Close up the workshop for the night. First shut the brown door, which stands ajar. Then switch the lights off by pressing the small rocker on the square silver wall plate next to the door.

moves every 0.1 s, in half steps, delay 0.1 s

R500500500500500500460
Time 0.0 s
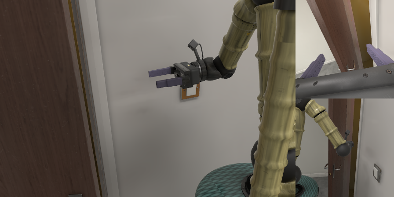C525 R502566430402507479480506598110e568504390

R494506497503498492460
R487518493509494478460
R481524485512492466460
R477524481512492464460
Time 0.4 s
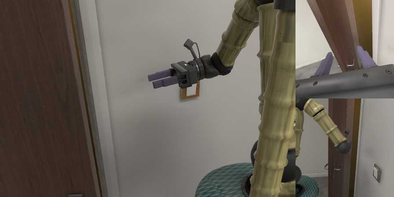C525 R500569429404518477477504597053e569504388

R472522477512492464460
R468522472512494464476
R467520465514492465500
R466520458514492465500
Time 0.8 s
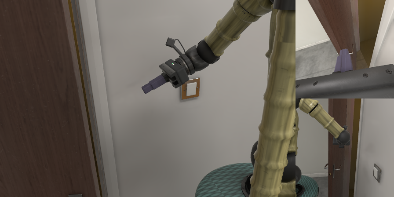C525 R493574423414545475473502596000e573503381

R465520454517490465500
R465522448518490467500
R466522444519488468500
R467520438521486472500
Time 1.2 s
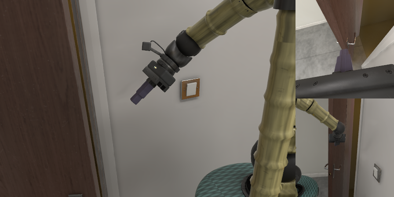C525 R485580411433570476464497593000e575502376

R465518434523482475500
R465516431525480480500
R467514430526480481500
R467512430526480484500
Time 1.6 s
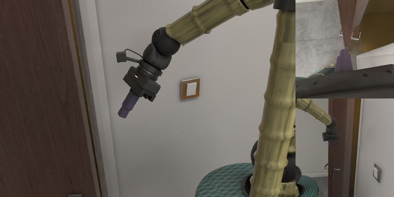C525 R478583396449584483450487586000e573502374

R465510431527480488500
R464510435529480490500
R462510439530480491500
R462512445530480494500
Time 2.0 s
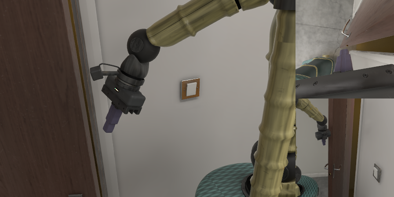C525 R471585384457590493438476575000e569502374

R460514452531482492500
R457516460534482493500
R451518472534486493500
R447518484536488491500
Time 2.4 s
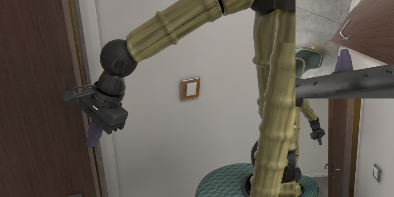C525 R461589373462592511426463556000e555504375

R443518501537490490500
R443518515538492491500
R445518527536494491500
R451516532534496490500
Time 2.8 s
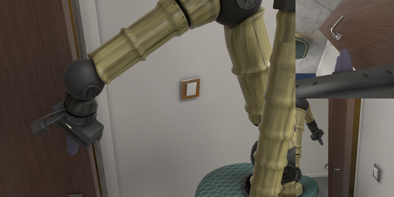C525 R450593374467589531421456541000e542508374

R458514537533498491500
R465510536529498492500
R479506536523500492500
R492502535519500491500
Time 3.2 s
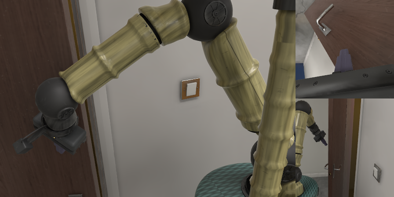C525 R441596383473581552417453529000e527515372

R500500535514498489500
R502500537510496490500
R502500542506496492500
R501502554503496492500
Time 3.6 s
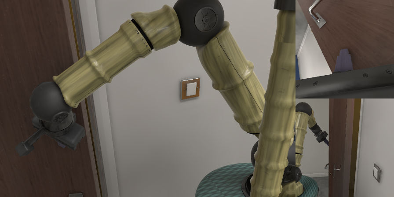C525 R441596390477579557413457523000e525517373

R498500562502496493500
R498500568500494494500
R496500572500492494500
R495500576500492494500
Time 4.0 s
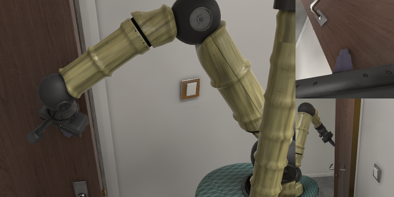C525 R440596403478579557410461520000e525517377

R493500580500492494500
R490500580500492494500
R489500579500492497500
R486498576501492499500
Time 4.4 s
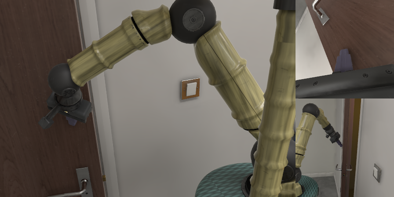C525 R438596421477580555407465513000e524518385

R485498572501492499500
R485500566501492499500
R487500556501492499500
R487498548
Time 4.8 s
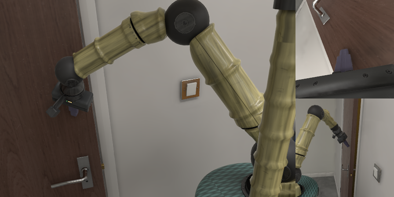C525 R435596434475580554406465508000e523520391

R489498541501498501500
R489500535501498501500
R492500529
R494498525501498499500
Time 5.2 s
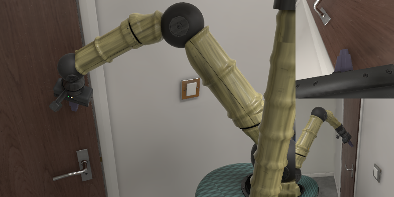C525 R432596444474580554406465506000e520523396

R492498524
R491498525501498501500
R488498534
R486498538
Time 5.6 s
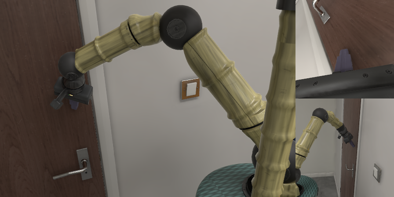C525 R432596446474580554406466504000e520524398

R486498538
R488498534504500502500
R499502501500500500510
R499502501500500500505
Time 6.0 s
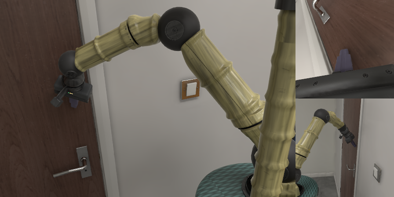C525 R431596449474580553406466504000e519525399

hold
hold
hold
R529502492496500496500
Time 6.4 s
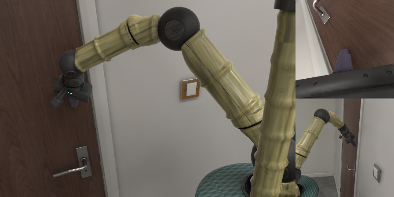C525 R431596449473580554406466504000e519525399

R560500485493498493500
R588496480493498490500
R605496481492498488500
R609498491493498487500
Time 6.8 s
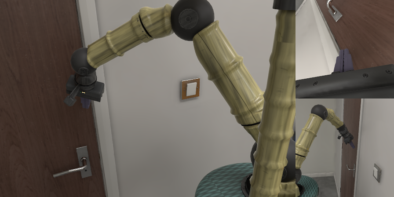C525 R445596446477584550404472504000e527519398

R610500506493500487500
R613500518495500489500
R611498525498498489500
R611498527499498490500
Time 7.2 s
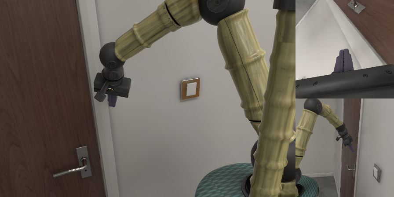C525 R471596449485587547402481504000e545509394

R607500532499498490500
R606500534500498492500
R606500537502498490500
R606500537502500490500
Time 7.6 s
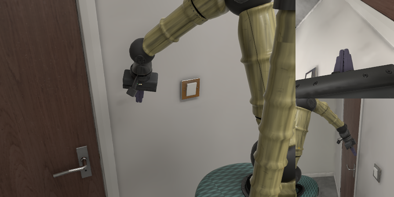C525 R494596456489588547401487502000e557505390

R605500539502500490500
R603498540503500492500
R605498541504500493500
R606500543504502493500
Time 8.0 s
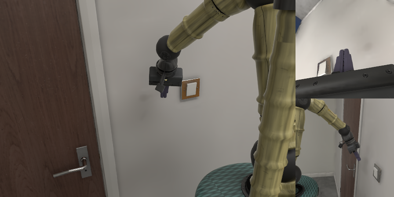C525 R517595465494587549400493501000e565504386

R602500544505502490500
R596502550506502492500
R589502551506502495500
R573506552
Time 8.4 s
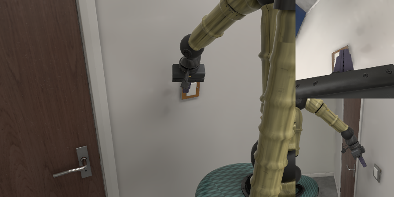C525 R535596474499586552400497502000e569503386

R551508548
R524506540501500499500
R502502531
R494498522
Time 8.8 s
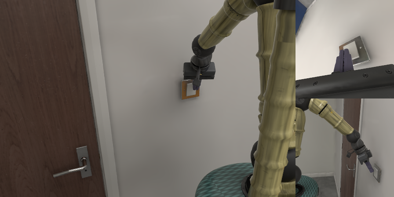C525 R544597484500585552400498502000e569504391

R492498518
R495498515
R494500517
R494500514
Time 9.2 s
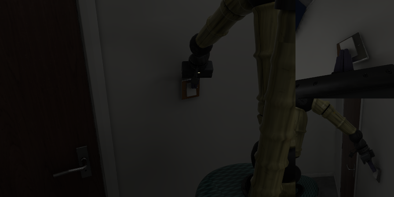C525 R543597487500585552400499503000e567505395

R495500515
hold
hold
R500500500501500501500
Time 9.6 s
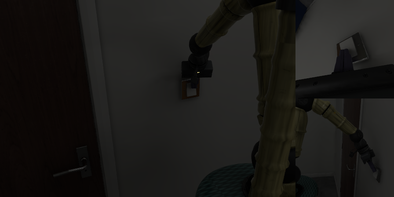C525 R543597487501586552400499503000e567505395

R505500485500500503540
R512502464499500501540
R517502445497500500540
R519502438494500500540
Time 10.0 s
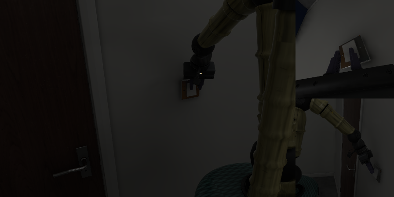C525 R545597480500586551400498503042e570504389

R519504441494500500540
R519504444496498498540
R517504448497498500528
R514502457497500500500
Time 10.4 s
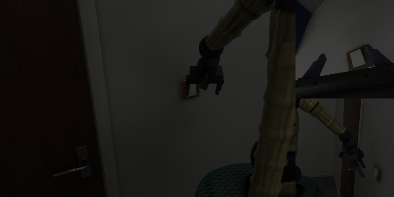C525 R549598468500588548400499502110e574502379

R511502468
R506502483497500500500
hold
hold
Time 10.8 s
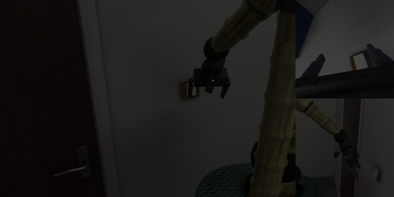C525 R551599464500588547400499502110e575502376

hold
hold
hold
hold
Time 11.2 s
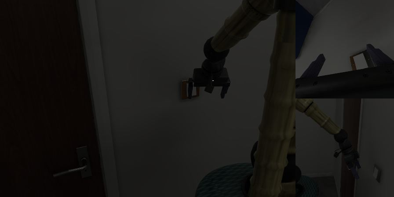C525 R551599464500588547400499502110e575502376

hold
hold
hold
hold
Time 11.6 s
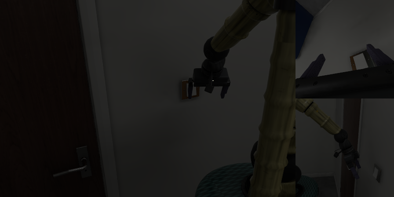C525 R551599464500588547400499502110e575502376

hold
hold
hold
hold
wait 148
done
